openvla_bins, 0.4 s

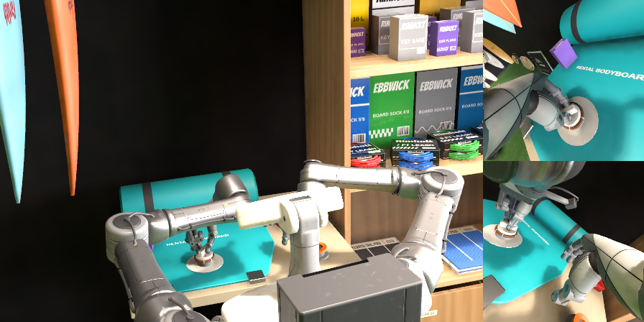R 102 210 1649, -8 81 58, -47 -55 69, 72, tips 11 7 134, 25 95 135, 6 95 135, -11 96 131. L -115 264 1667, 6 94 35, 96 4 -28, 8, tips 17 -38 134, 26 -61 135, 10 -63 135, -11 -46 60. Base. Camera 863, -7 -94 -34

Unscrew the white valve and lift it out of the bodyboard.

128 128 128 128 128 128 178 128 128 128 128 128 128 128 128 128 128 128 128 127 128 128 129 136 131 0 124 155 143 131 115 134 131 112 137 128 128 128 128 128 128
